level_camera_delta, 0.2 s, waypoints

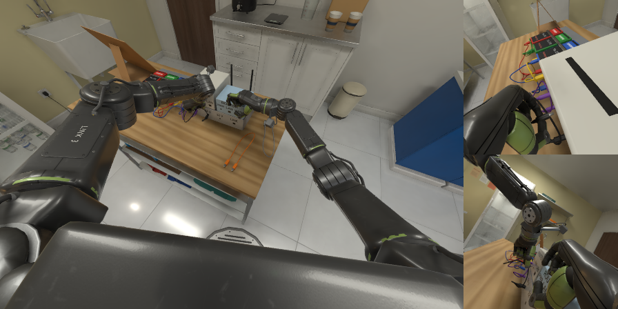R -3 449 520, -69 69 21, -59 -71 38, 17, tips 17 24 106, 17 69 108, 7 44 74, -10 40 66, -21 39 59. L -163 514 603, 15 95 28, 94 -5 -34, 0, tips 19 -35 106, 19 -54 107, 7 -45 63, -10 -43 56, -22 -42 51. Base. Head 7 57. Camera 605, 0 84 54, 100 0 0

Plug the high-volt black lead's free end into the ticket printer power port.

R500500500500500500501t500499500i500500500m500500500r500500500l500500500 L501500500t503480488i505519485m500500501r500501501l500500500 B500500500
